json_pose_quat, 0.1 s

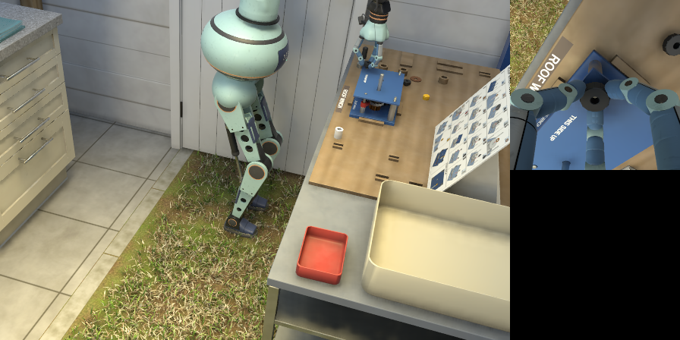R 410 -144 955, -1 0 -100, 99 16 -1, 22, tips 0 -18 147, 16 10 146, -16 10 147. Base. Camera 460 -1946 1755, -18 79 -59, 96 27 8
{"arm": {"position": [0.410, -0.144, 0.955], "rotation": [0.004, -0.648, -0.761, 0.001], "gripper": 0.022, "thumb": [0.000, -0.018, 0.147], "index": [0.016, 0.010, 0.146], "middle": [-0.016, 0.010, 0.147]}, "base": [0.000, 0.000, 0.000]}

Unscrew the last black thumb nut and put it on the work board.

{"arm": {"position": [0.410, -0.144, 0.957], "rotation": [0.004, -0.464, -0.886, 0.002], "gripper": 0.007, "thumb": [0.000, -0.002, 0.139], "index": [-0.001, -0.003, 0.135], "middle": [0.003, -0.001, 0.135]}}
